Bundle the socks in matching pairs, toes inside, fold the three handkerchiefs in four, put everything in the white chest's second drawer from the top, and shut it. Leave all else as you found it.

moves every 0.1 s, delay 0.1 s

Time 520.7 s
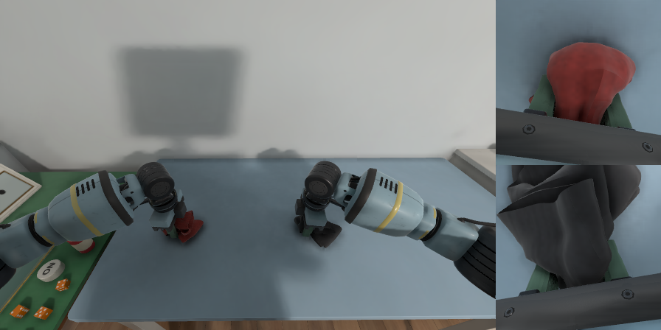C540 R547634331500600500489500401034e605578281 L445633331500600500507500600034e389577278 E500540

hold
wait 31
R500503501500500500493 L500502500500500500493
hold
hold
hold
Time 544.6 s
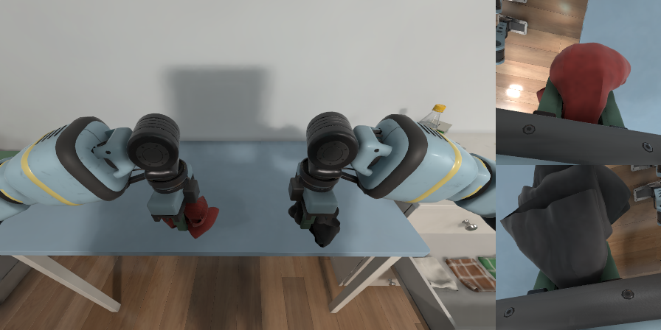C540 R533594312500600500497500400023e604554288 L465594312500600500503500600024e393554288 E500540

hold
hold
B499499500
B499498500
B498497500
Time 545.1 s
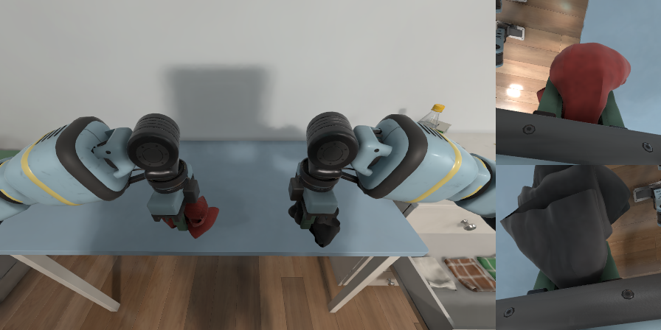C540 R533594312501600500497500400023e605554288 L465594312500600500503500600024e393554287 E500540

B498495500
B498494501
B498493501
B497492500
B497491500
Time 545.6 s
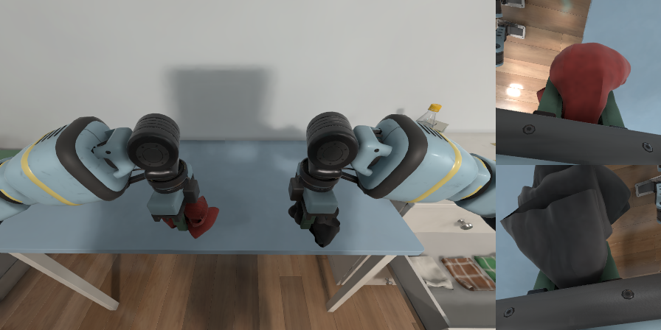C540 R533594312500600500497500400023e604554288 L465594312500600500503500600024e393554287 E500540

B496491500
B496490500
B496490500
B497490500
B497491500
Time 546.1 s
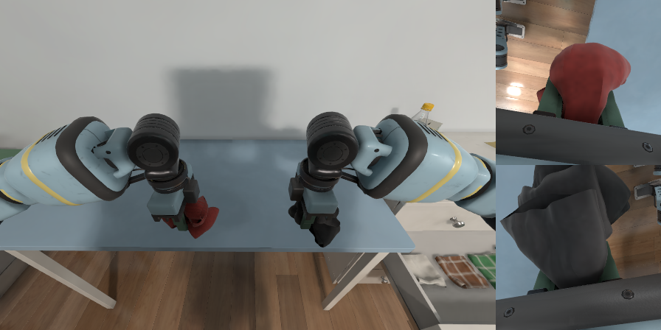C540 R533594312500600500497500400023e604554289 L465594312500600500503500600024e392554288 E500540

B497491500
B496492500
B497492500
B497493500
B498494500
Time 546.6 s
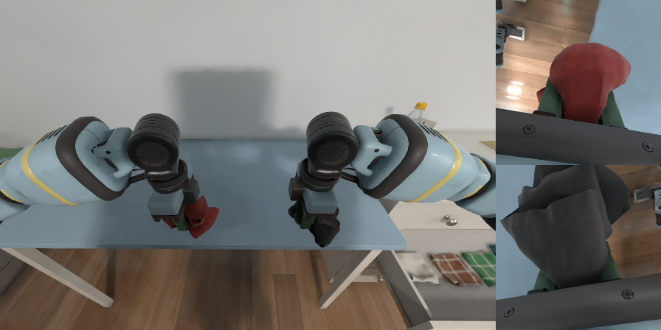C540 R533594312500600500497500400023e604554289 L465594312500600500503500600024e392554288 E500540

B498496500
B499497501
hold
hold
B500499499
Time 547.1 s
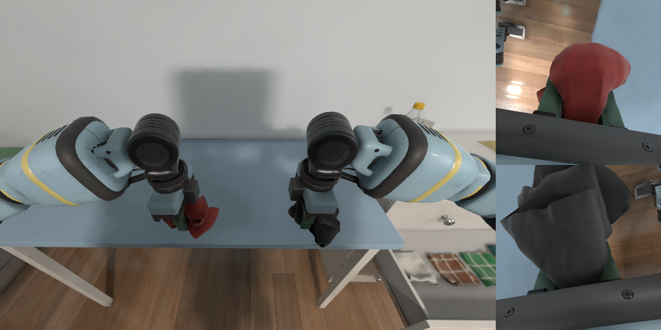C540 R533594312500600500497500400023e604554288 L465594312500600500503500600024e393554287 E500540

B499497499
B498495500
B497494501
B497493500
B497491500
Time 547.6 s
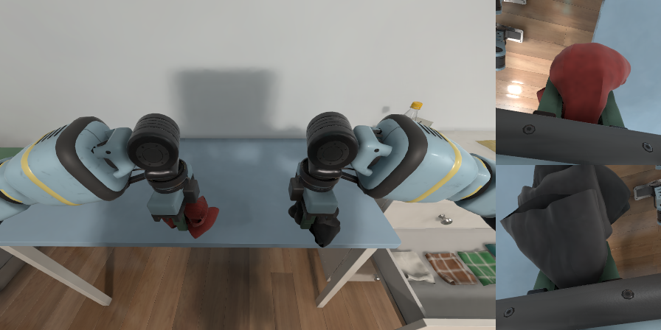C540 R533594312500600500497500400023e604554288 L465594312500600500503500600024e392554288 E500540

B497490500
B496489500
B495487500
B495486501
B495486501
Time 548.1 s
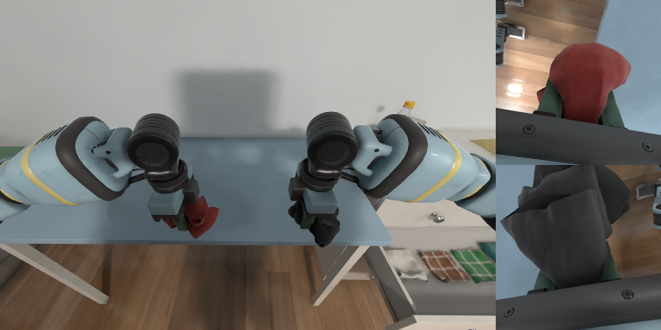C540 R533594312501600500497500400023e604554288 L465594312500600500503500600024e392554288 E500540

B494486500
B494485500
B494484500
B494483500
B494483500
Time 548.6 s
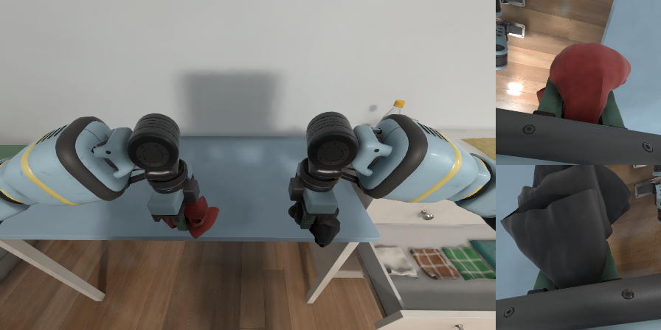C540 R533594312500600500497500400023e604554289 L465594312500600500503500600024e392554288 E500540

B494484500
B494485500
B494485501
B494485501
B495485500
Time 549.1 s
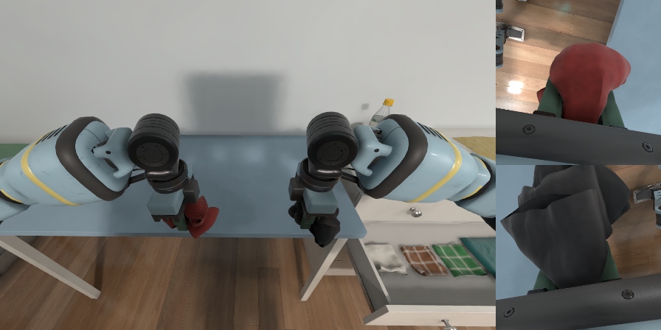C540 R533594312500600500497500400023e604554289 L465594312500600500503500600024e392554288 E500540

B495486500
B495488500
B496489500
B496490500
B497491500
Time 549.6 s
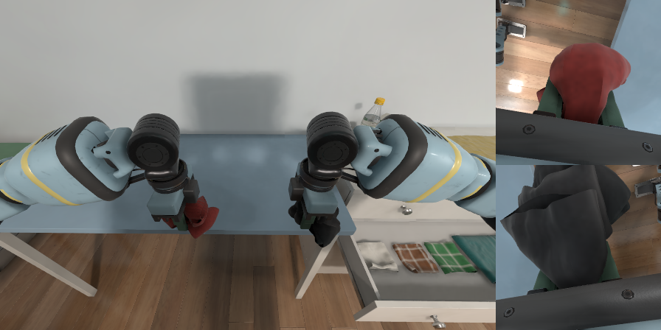C540 R533594312500600500497500400023e604554289 L465594312500600500503500600024e392554288 E500540

B497492500
B498494500
B498496500
B499497500
hold
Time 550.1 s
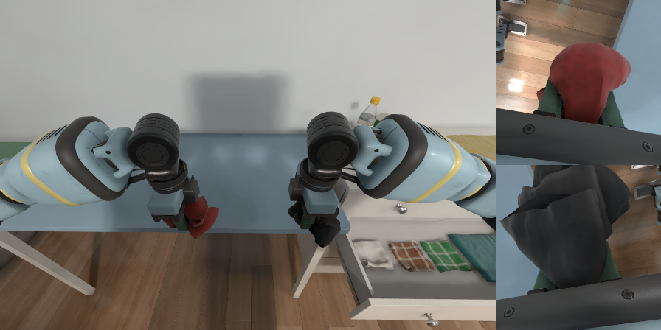C540 R533594312500600500497500400023e604554288 L464594312500600500503500600024e393554287 E500540

hold
B500499500
B500497500
B500495500
B500493500
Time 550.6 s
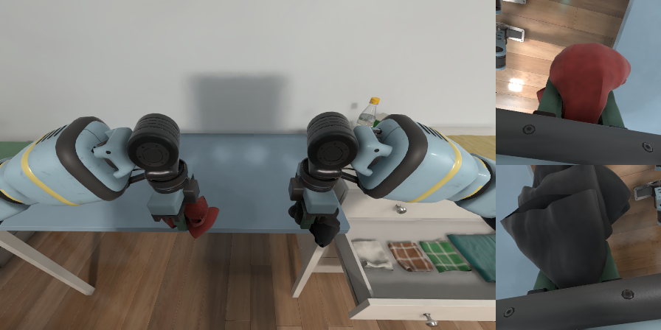C540 R533594312501600500497500400023e604554288 L465594312500600500503500600024e393554287 E500540

B500492500
B500492500
B500491500
B500490500
B500490500
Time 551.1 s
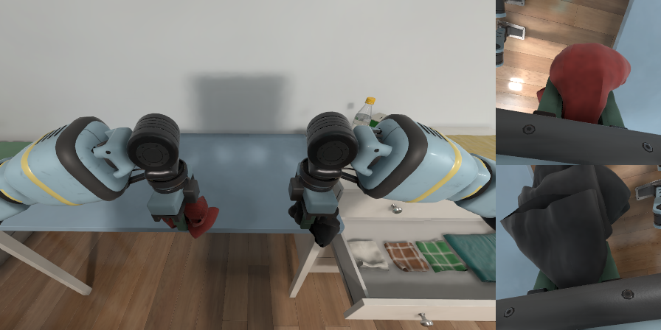C540 R533594312500600500497500400023e604554288 L465594312500600500503500600024e393554287 E500540

B500490500
B500490500
B500490500
B500490500
B500491500
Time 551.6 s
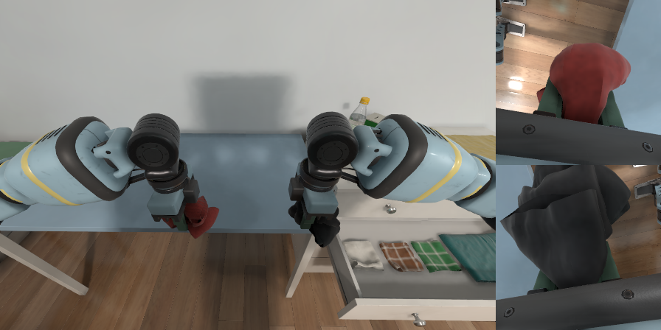C540 R533594312500600500497500400023e604554288 L465594312500600500503500600024e392554287 E500540

B500492500
B500493500
B500494500
B500495500
hold
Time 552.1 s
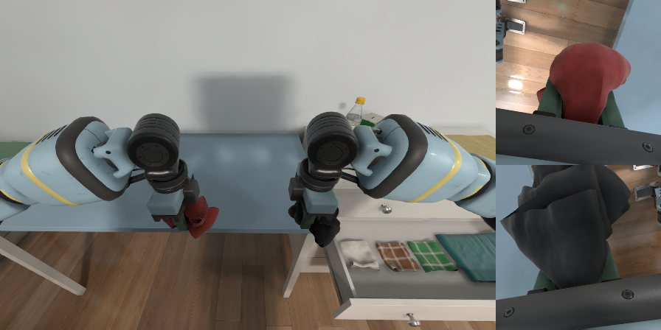C540 R533594312500600500497500400023e604554288 L465594312500600500503500600024e393554287 E500540

B500499500
B500499500
B500498500
B500497500
B500495500
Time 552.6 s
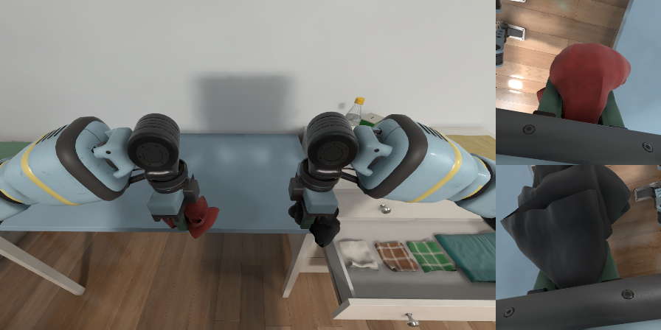C540 R533594312500600500497500400023e604554288 L465594312500600500503500600024e393554287 E500540

B500494500
B500493500
B500492500
B500491500
B500490500
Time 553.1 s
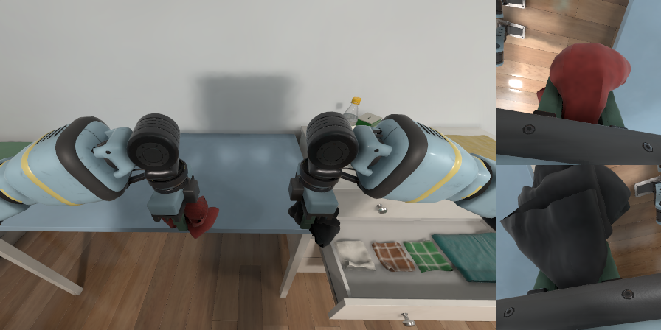C540 R533594312500600500497500400023e604554288 L465594312500600500503500600024e393554287 E500540

B500490500
B500490500
B500490500
B500490500
B500490500
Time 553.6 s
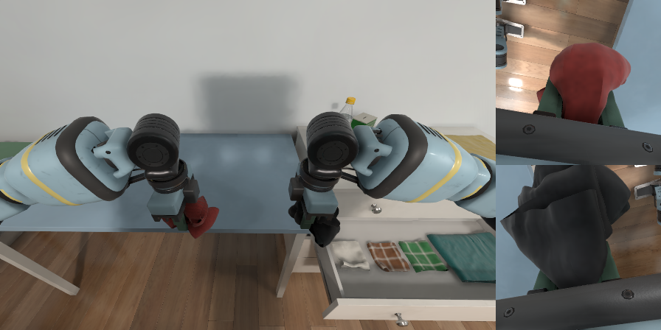C540 R533594312500600500497500400023e604554288 L465594312500600500503500600024e392554287 E500540

B500490500
B500491500
B500493500
B500494500
B500495500
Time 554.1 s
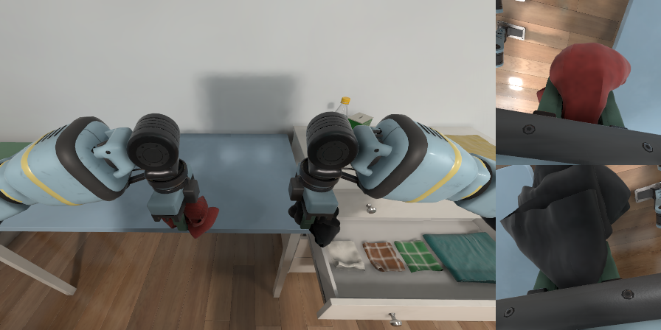C540 R533594312500600500497500400023e604554288 L464594312500600500503500600024e392554287 E500540

hold
B500498500
hold
B500499500
B500498500
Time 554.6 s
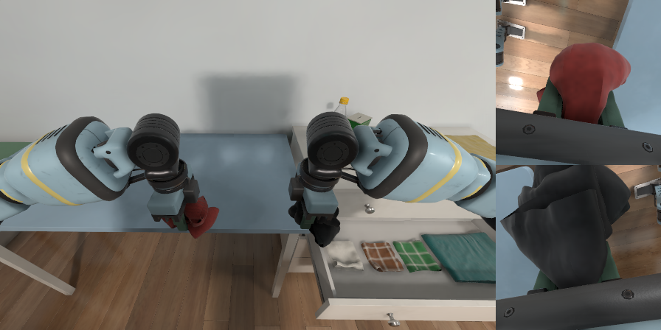C540 R533594312500600500497500400023e604554288 L465594312500600500503500600024e393554287 E500540

B500496500
B500494500
B500493500
B500492500
B500491500
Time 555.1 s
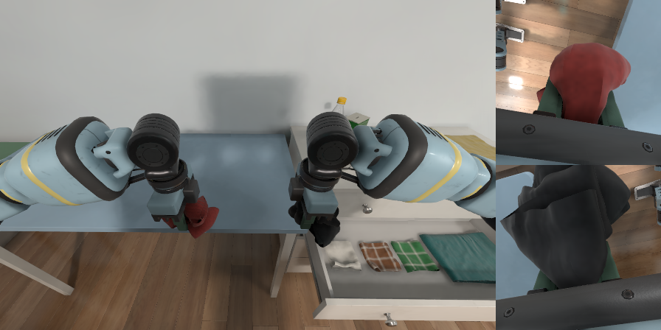C540 R533594312500600500497500400023e604554288 L465594312500600500503500600024e392554287 E500540

B500491500
B500490500
B500490500
B500489500
B500490500
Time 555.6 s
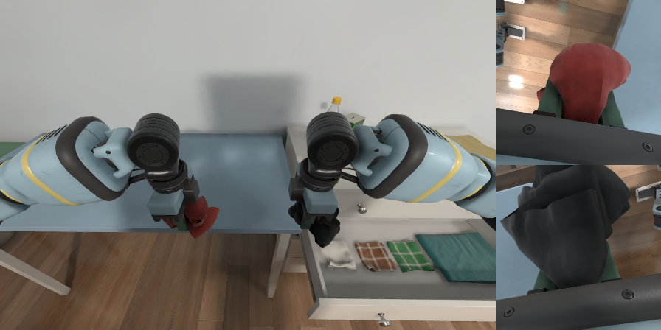C540 R533594312500600500497500400023e604554288 L465594312500600500503500600024e392554287 E500540

B500490500
B500491500
B500491500
B500492500
B500493500
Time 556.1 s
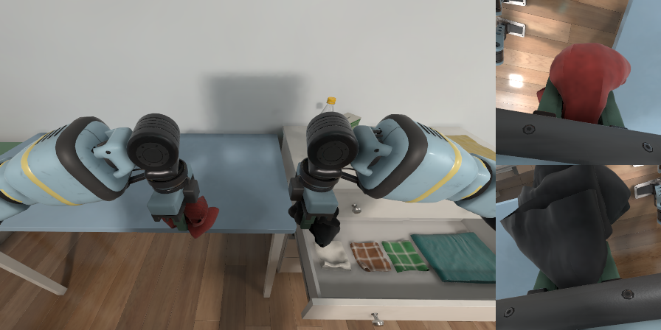C540 R533594312500600500497500400023e604554288 L465594312500600500503500600024e392554287 E500540

B500495500
B500497500
B500498500
hold
B500499500
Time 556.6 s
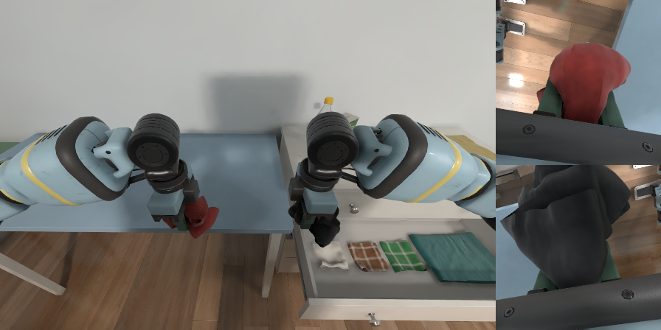C540 R533594312500600500497500400023e604554288 L465594312500600500503500600024e393554287 E500540

B500498500
B500496500
B500495500
B500493500
B500492500
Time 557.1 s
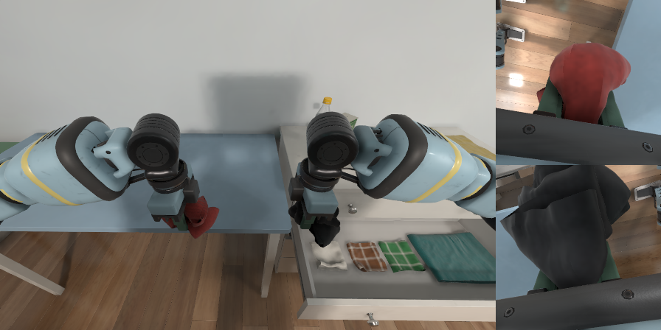C540 R533594312500600500497500400023e604554288 L465594312500600500503500600024e393554287 E500540

B500491500
B500491500
B500490500
B500490500
B500490500
